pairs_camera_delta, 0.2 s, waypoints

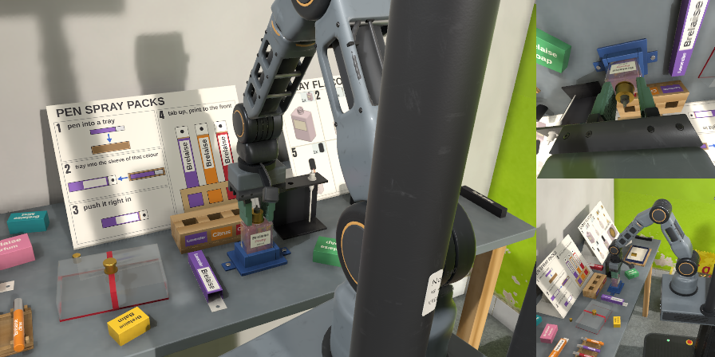R -22 68 939, -2 89 45, -91 17 -39, 33. Base. Camera 586, 1 -90 -44

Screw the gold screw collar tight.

position x=+0 y=+0 z=+0 rotation rx=+0.6 ry=-27.6 rz=-14.2 | base forward=+0 left=+0 turn_left=+0.0
